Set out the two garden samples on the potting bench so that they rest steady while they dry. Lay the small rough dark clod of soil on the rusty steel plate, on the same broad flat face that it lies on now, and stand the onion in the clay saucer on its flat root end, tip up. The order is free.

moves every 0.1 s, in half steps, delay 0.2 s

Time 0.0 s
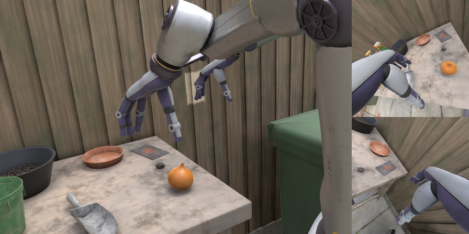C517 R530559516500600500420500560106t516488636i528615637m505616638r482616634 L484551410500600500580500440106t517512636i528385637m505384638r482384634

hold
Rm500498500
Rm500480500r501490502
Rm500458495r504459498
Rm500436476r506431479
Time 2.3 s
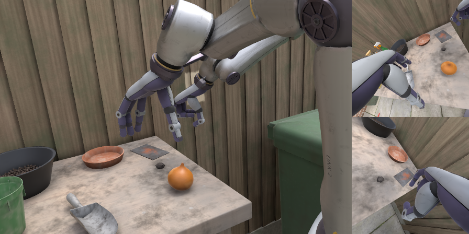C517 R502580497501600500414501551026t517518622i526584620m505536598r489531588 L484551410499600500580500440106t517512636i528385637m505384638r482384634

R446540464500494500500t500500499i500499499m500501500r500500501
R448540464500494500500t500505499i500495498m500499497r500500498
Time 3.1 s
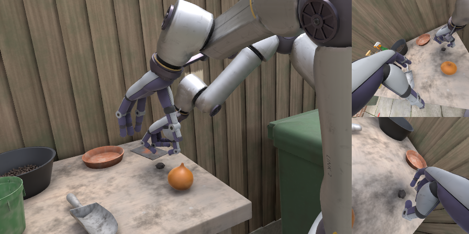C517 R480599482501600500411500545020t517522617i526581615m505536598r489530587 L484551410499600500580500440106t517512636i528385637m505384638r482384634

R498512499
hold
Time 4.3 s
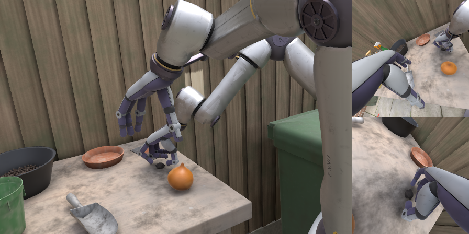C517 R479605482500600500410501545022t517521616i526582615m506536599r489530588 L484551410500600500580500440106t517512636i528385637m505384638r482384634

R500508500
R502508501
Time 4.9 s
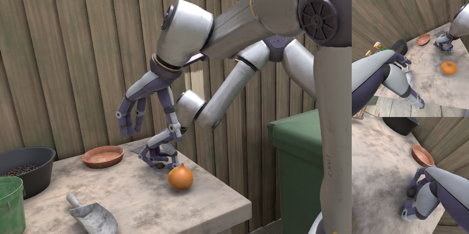C517 R479608482500600500410500545022t517521616i526582615m505536599r489530588 L484551410500600500580500440106t517512636i528385637m506384638r482384634

hold
hold
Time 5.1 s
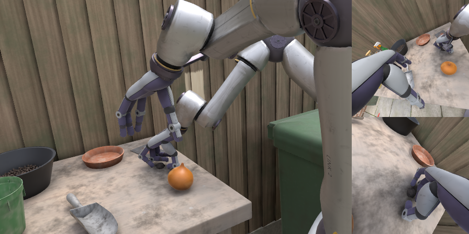C517 R479608482500600499410501545021t517521616i526582615m506536599r489530588 L484551410500600500580500440106t517512636i528385637m506384638r482384634

hold
hold
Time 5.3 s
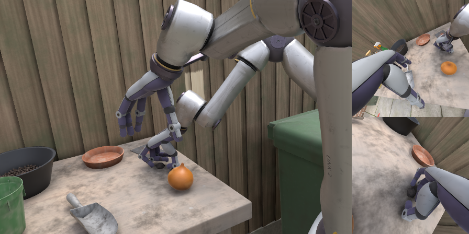C517 R479608482500600500410500545022t517521616i526582615m505536599r489530588 L484551410500600500580500440106t517512636i528385637m506384638r482384634

hold
R498502501t500504498i500495499
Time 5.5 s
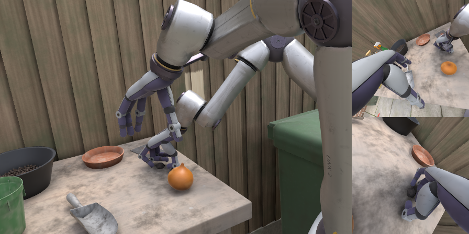C517 R479608482500600500410500545022t517521616i526582615m505536599r489530588 L484551410500600500580500440106t517512636i528385637m506384638r482384634

R495504503i500495500
R495506503t500504498i500495500
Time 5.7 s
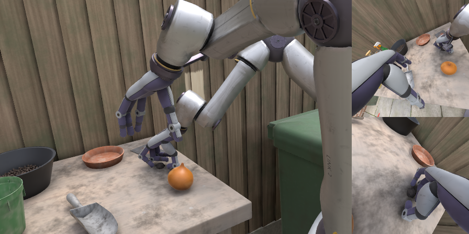C517 R479608482500600500410500545021t517521616i526582614m506536599r489530588 L484551410500600500580500440106t517512636i528385637m505384638r482384634

R497506503t500504498i500495500
Rt500504498i500495500
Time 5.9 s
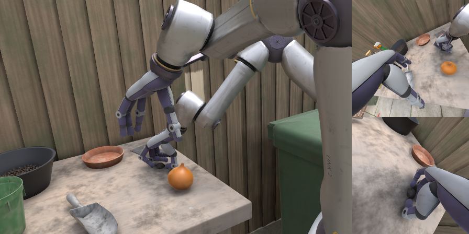C517 R479608482500600500410500545015t517525614i526577614m506536599r489530588 L484551410500600500580500440106t517512636i528385637m506384638r482384634

R499508502t500504499i500495500
Rt500505500i500496501
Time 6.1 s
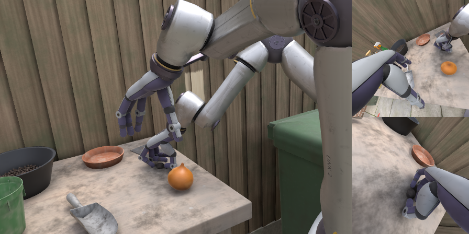C517 R478609483500600500410500545011t517528613i525574614m506536599r489530588 L484551410500600500580500440106t517512636i528385637m506384638r482384634

Rt500501500i500500501
Rt500502499i500499499m500499497r500500498
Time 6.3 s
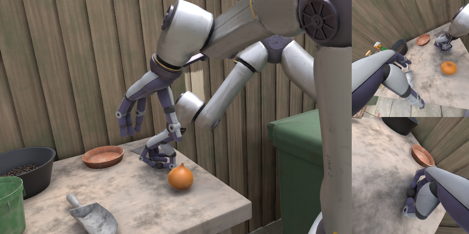C517 R478609483500600500410500545009t517529613i525572613m505536599r489530588 L484551410500600500580500440106t517512636i528385637m506384638r482384634

Rt501504498i500497498m500498495r500498495
Rm500498495
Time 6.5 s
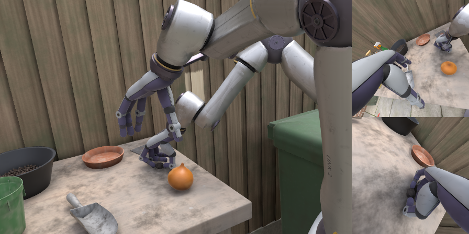C517 R478609483500600500410500545009t517529613i525573613m505536598r489530588 L484551410500600500580500440106t517512636i528385637m505384638r482384634

Rt501505499i500495499m500498495r500499495
Rm500498495r500499495
